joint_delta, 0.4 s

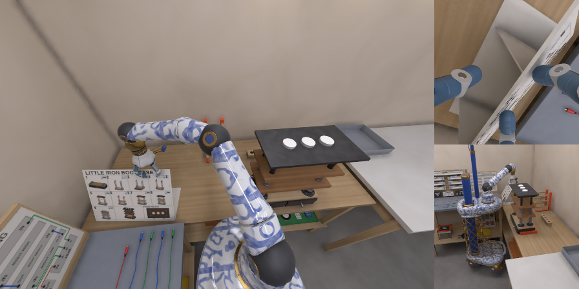R joints -18 57 59 69 -47 77 -102, 447 420 1011, -1 0 -100, -100 9 1, 56, tips 0 -36 147, 31 19 146, -31 19 147. Torso joints 581. Base. Head -6 46. Camera 20 143 1607, 70 -7 -72, -10 -100 0

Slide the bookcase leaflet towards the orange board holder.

R499502499498499499499498t500506500i501500500m499498499
